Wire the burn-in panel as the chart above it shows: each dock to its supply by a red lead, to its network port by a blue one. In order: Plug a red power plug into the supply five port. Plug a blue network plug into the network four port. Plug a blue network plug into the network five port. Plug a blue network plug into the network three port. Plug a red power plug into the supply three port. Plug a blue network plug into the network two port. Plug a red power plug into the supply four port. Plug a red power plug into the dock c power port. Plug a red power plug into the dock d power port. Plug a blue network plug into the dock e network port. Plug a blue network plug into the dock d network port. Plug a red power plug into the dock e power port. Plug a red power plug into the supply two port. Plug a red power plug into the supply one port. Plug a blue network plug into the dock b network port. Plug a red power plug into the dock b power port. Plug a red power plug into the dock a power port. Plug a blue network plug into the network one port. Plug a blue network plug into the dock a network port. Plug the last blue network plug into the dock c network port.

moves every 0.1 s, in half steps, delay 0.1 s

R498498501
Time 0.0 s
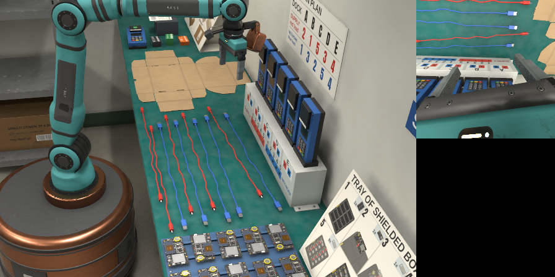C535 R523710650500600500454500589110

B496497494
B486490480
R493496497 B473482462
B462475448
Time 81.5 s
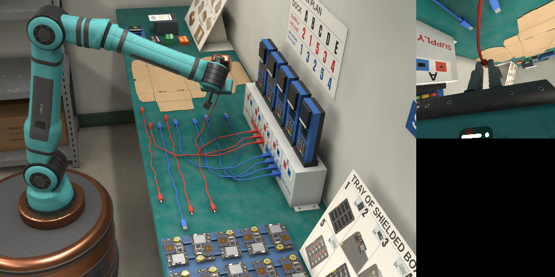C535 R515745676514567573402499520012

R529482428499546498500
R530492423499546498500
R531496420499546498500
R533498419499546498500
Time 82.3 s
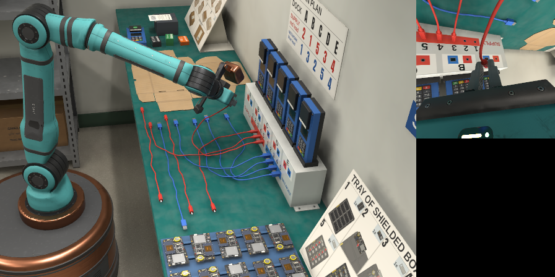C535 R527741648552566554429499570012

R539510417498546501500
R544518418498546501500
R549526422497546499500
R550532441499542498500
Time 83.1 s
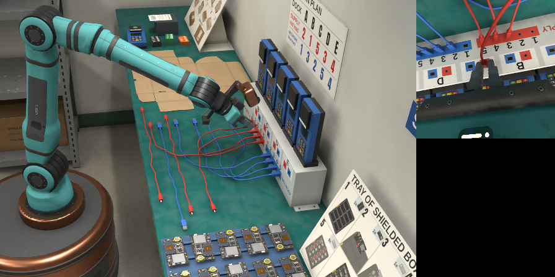C535 R543749624572566520474499596012

R505506504
hold
hold
hold
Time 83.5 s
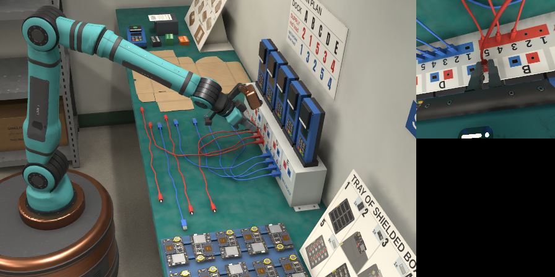C535 R545751624573566516479500598012

R504498502
R509498503
R515498505
R518496505
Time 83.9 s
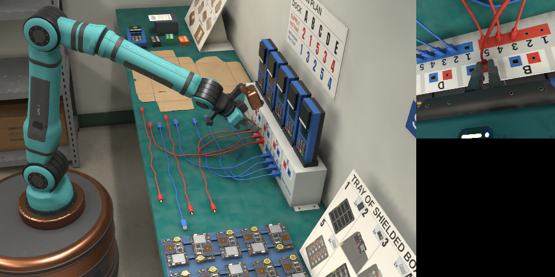C535 R546751625573566516479500598012

R518496505
R518496505
R519496507
R520496506
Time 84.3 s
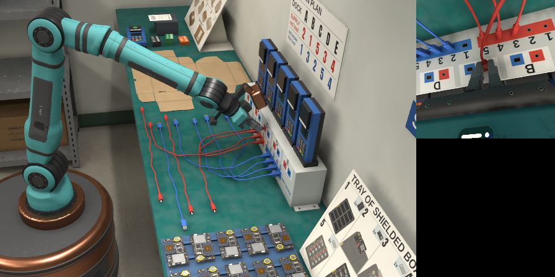C535 R549751625573567516479500598012

R518496505
R515498505
hold
hold
R504498502
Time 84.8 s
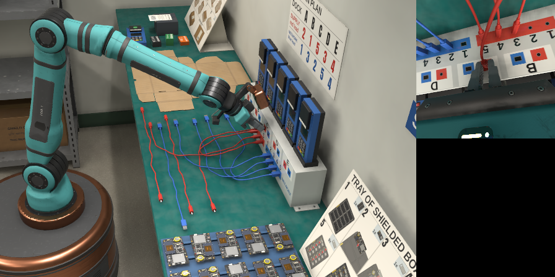C535 R551751626572567516479500598012

R501498502
R498498501
R496498501
hold
R496496501
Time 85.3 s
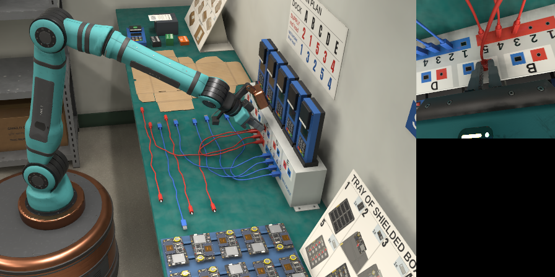C535 R551751626573567516479500598012

hold
hold
R496496501500500500510
hold
hold
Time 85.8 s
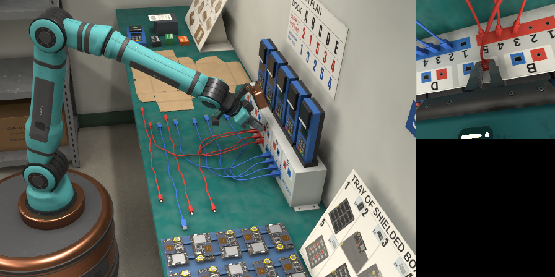C535 R551751625573566516479500598022

hold
R494490502
R487476499
R477460487500508500505
R465454465500520500500
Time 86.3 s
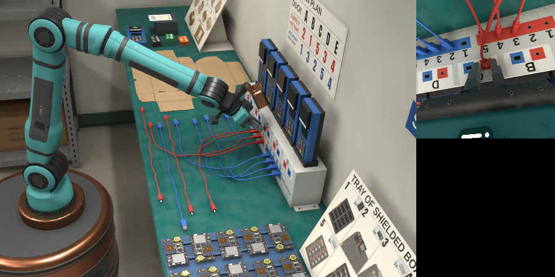C535 R550750625573566516479500598022

R459456445500532500500
R459464434500540500500
R462472427500542500500
R459480424499544498500
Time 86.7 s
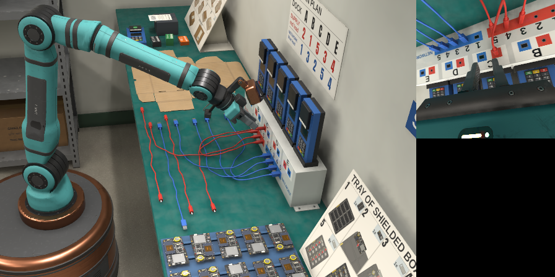C535 R543743617575566504495500600027

R458490422498546501500
R456498422498546501500
R457504420498546501500
R456506419499546498500
